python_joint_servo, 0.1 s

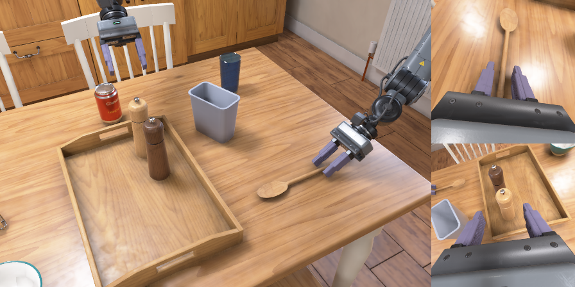R joints 88 58 -116 89 -11 9 -98, 642 -262 981, 57 55 -62, 69 -72 0, 72. L joints 44 49 -90 72 3 8 -117, 583 256 768, 63 -52 -57, -64 -77 0, 34. Torso joints 629. Base. Camera 1310 271 1444, -69 -30 -66, -39 92 -1
right.servo_j([1.529, 1.004, -2.017, 1.561, -0.194, 0.155, -1.711])
right.gripper.move(0.072)
left.servo_j([0.766, 0.849, -1.574, 1.260, 0.059, 0.140, -2.040])
left.gripper.move(0.034)
torso.move(0.629)
base.move(0.000, 0.000, 0.000)

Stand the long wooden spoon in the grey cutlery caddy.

left.servo_j([0.762, 0.848, -1.572, 1.261, 0.064, 0.132, -2.037])
left.gripper.move(0.000)
